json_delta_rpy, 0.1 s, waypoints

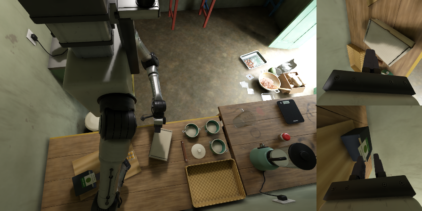R -198 -395 125, -92 -30 -25, -24 -8 97, 24. L 197 -160 223, -11 -70 -71, 11 70 -71, 0. Base. Camera 140 -373 1192, 8 37 -93, 99 -11 4

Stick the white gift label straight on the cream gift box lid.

{"right": {"position": {"x": -21.2, "y": 2.3, "z": -32.7}, "rotation": {"roll": 0.3, "pitch": 0.0, "yaw": 0.3}}, "left": {"position": {"x": 0.0, "y": 1.4, "z": -0.2}, "rotation": {"roll": 0.2, "pitch": 0.6, "yaw": 0.6}}, "base": {"forward": 0.1, "left": -0.1, "turn_left": 0.0}}
